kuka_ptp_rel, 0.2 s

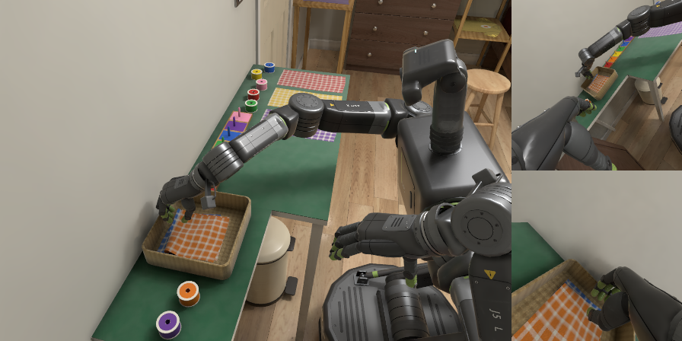R joints 113 -9 -90 48 59 -70 59, 706 108 888, 12 -2 -99, 99 5 12, 21, tips 15 29 124, 21 64 125, 4 65 126, -13 65 122, -28 67 109. L joints 128 84 -45 119 123 -109 21, 286 336 1083, 0 0 -100, -86 52 0, 96, tips 15 12 123, 21 -106 124, 4 -106 125, -13 -107 122, -28 -104 102. Torso joints 133. Base. Camera 446 702 1598, 7 -74 -67, -100 -9 -1

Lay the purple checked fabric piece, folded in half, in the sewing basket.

R: PTP_REL {A1 0.44, A2 0.22, A3 0.17, A4 0.46, A5 -0.43, A6 -0.04, A7 0.27}
